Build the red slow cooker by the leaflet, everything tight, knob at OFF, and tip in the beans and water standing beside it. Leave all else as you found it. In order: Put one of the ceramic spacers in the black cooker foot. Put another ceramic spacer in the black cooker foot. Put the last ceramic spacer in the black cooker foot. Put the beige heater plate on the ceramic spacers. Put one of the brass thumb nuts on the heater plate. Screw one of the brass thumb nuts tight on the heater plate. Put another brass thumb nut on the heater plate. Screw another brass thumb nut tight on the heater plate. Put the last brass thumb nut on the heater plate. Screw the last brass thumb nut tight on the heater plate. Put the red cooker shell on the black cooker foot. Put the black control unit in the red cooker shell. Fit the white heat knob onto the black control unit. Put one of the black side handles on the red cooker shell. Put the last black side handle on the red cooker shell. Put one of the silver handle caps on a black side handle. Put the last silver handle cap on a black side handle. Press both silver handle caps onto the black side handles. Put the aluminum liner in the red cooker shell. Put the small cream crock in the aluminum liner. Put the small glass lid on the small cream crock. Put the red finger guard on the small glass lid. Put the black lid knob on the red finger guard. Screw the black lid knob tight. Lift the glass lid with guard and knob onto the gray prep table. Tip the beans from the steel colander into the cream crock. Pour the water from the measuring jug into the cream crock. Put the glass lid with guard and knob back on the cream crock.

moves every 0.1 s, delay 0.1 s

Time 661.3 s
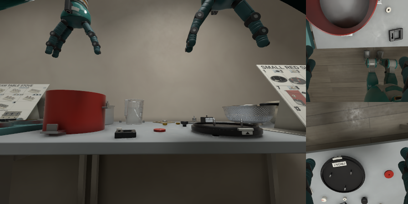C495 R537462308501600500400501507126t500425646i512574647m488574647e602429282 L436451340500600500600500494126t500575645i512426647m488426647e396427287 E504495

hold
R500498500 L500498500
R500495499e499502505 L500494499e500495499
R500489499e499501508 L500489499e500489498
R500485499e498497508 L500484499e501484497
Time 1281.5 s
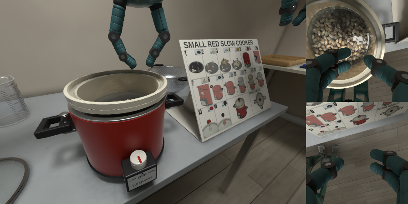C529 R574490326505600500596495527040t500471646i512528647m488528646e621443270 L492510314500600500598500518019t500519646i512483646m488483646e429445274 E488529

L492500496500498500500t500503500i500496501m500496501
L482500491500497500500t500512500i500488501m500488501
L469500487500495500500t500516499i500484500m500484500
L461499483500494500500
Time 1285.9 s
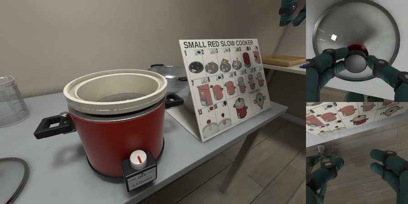C529 R574490326505600500596495527040t500471646i512528647m488528646e621443270 L409552276499600500576501565026t500521645i512480646m488477646e369457225 E488529

Li500514496m500517495
L500499500i500513496
L500492500
L501482500t500483493i500512496m500515495
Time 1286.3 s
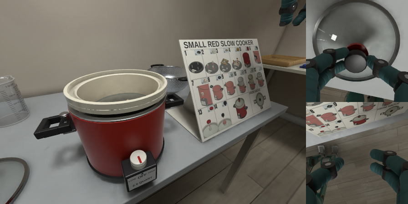C529 R574490326505600500596495527040t500471646i512528647m488528646e621443270 L409551276499600500576501565025t500521645i512480646m488477646e369457225 E488529

L502471501500501500500t500481492i500513495m500517494
L504463502t500483493i500512496m500515495
L509458504500502500500t500481492i500513495m500517494e502482496
L513454507500503500500t500479492i500515495m500519494e504482501
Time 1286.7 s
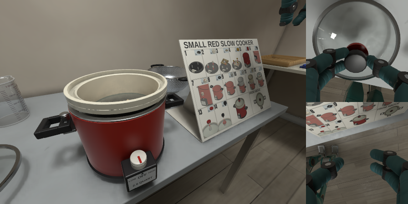C529 R574490326505600500596495527040t500471646i512528647m488528646e621443270 L410538276499600500576500565026t500521645i512480646m488477646e369453222 E488529

L515454508500504500500t500478490i500516494m500519493e506484505
L516454508500504500500t500479491e507485507
L518454509500503500500e508484509
L521456510499503500500e510486515
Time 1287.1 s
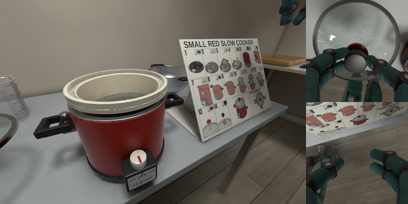C529 R574490326505600500596495527040t500471646i512528647m488528646e621443270 L417519280499600501580500561025t500521645i512480646m488477646e371445223 E488529

L525458512499504500500i500515495e512486519
L528462514500504500500e516486524
L532466517500504501500e519486528
L536473519500504500500e523488532
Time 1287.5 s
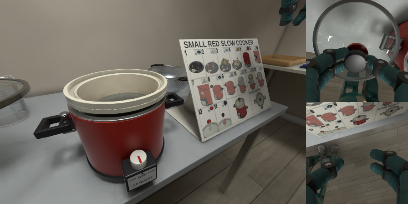C529 R574490326505600500596495527040t500471646i512528647m488528646e621443270 L430500286499600500583501556025t500521645i512480646m488477646e378437234 E488529

L540485520500503500500e526492535
L543494521500503500500e529495537
L544498523500503500500e532497537
L544498523501504500500t500480492m500518494e534498534
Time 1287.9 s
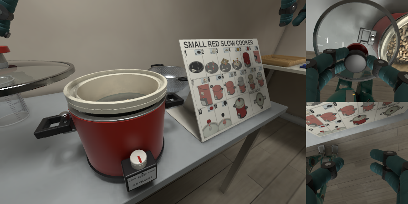C529 R574490326505600500596495527040t500471646i512528647m488528646e621443270 L448496295499600500586501551025t500521645i512480646m488477646e390435249 E488529

L544498522501504500500e536499532
L544499522500503500500e538500530
L544499522500503500500e540501527
L542498521501503500500e539501523
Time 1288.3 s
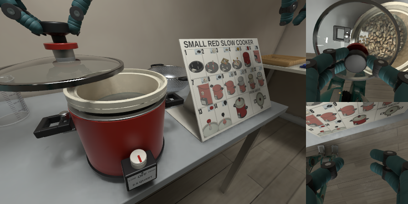C529 R574490326505600500596495527040t500471646i512528647m488528646e621443270 L467496305499600499588502547025t500521645i512480646m488477646e407435263 E488529

L537499518501503500500e535501518
L530502515500503500500e530504514
L519504510e519503508
L510508505
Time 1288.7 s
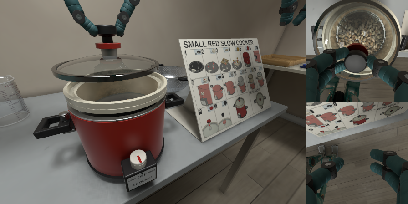C529 R574490326505600501596495527040t500471646i512528647m488528646e620443270 L479496311499600500590501544025t500521645i512480646m488477646e418436268 E488529

L503509501
hold
hold
hold
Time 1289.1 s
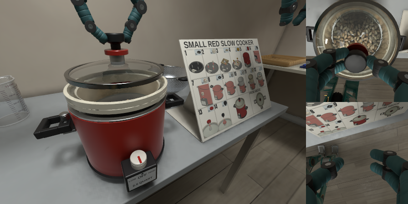C529 R574490326505600500596495527040t500471646i512528647m488528646e621443270 L481499312499600500590501544025t500521645i512480646m488477646e421437270 E488529

hold
hold
L499505500500500499500
L498510500499500498500
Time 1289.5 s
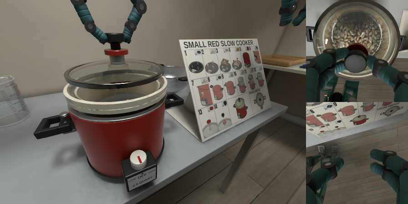C529 R574490326505600500596495527040t500471646i512528647m488528646e620443270 L481500312499600500590501544025t500521645i512480646m488477646e420438270 E488529

L498510500
L500507500
L501505499
L501505499
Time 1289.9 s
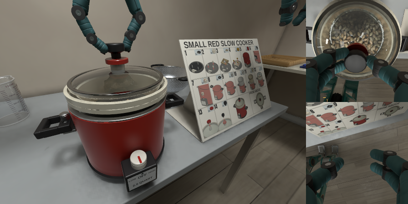C529 R574490326505600500596495527040t500471646i512528647m488528646e621443270 L480503312500600499590500544025t500521645i512480646m488477646e419440270 E488529

L500505500
L499506500
hold
hold
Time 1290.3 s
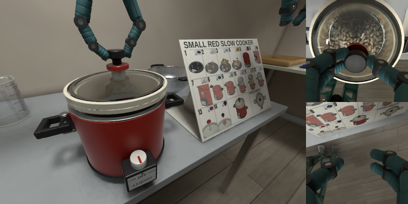C529 R574490326505600500596495527040t500471646i512528647m488528646e621443270 L480506312500600499590500544025t500521645i512480646m488477646e419441270 E488529

L501499500
Lt500481493i500514495
hold
Lt500482493i500513495m500517494
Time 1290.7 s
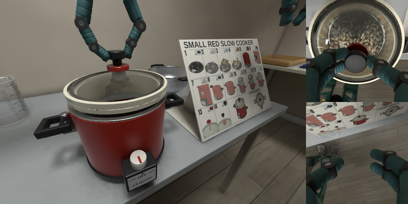C529 R574490326505600500596495527040t500471646i512528647m488528646e621443270 L481506312500600499590500544025t500521645i512480646m488477646e419441270 E488529

L500500500t500491497i500506498m500508498
Lt500500499i500499500m500499500
Lt500502500i500498500m500498500
Lt500503500i500497500m500497500
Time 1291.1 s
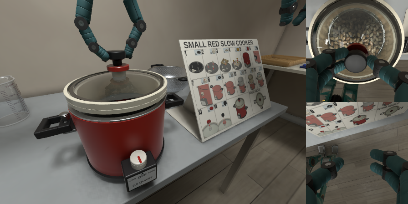C529 R574490326505600500596495527040t500471646i512528647m488528646e621443270 L481506312500600499590500544028t500523645i512479646m488476647e419441270 E488529

Lt500503500i500497500m500497500
Lt500509500i500490500m500492500
Lm500494500
hold
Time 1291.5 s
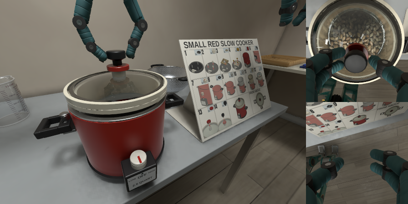C529 R574490326505600500596495527040t500471646i512528647m488528646e621443270 L481506312500600499590500544040t500529645i512473646m488470647e419441270 E488529

hold
hold
hold
L500490500
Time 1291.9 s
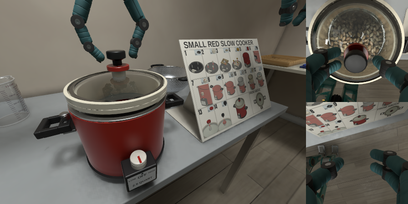C529 R574490326505600500596495527040t500471646i512528647m488528646e620443270 L481506312500600499590500544048t500533645i512468646m488468647e419441270 E488529

L499479500t500497501i500504501m500504500
L495469499t500497500i500503500
L488466497t500487497i500510498m500511498
L473475492t500495499i500504499m500504499
